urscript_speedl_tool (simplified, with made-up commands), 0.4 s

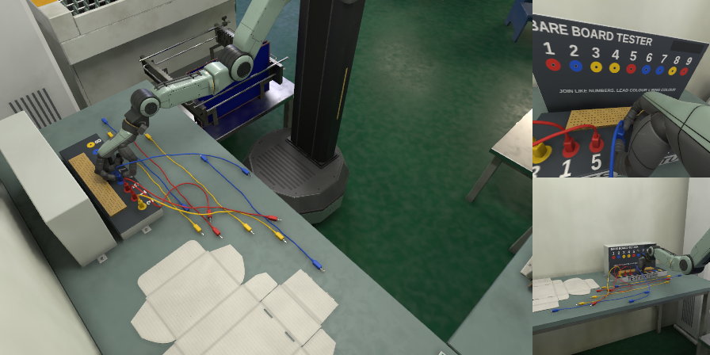R -471 952 766, 7 89 -46, -98 -3 -21, 10, tips 25 35 129, 24 75 130, 8 53 80, -13 49 72. Base. Camera 1761, 0 78 63, 100 0 0

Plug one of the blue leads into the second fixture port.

speedl(in_tool([0.030, 0.000, -0.034, 0.01, 0.44, -0.01]), a=5)
rq_move(238)
set_thumb([-0.001, 0.003, 0.000])
set_index([0.000, 0.000, 0.000])
set_middle([0.000, -0.002, 0.013])
set_ring([0.000, 0.000, 0.010])
set_base([0.000, 0.000, 0.000])
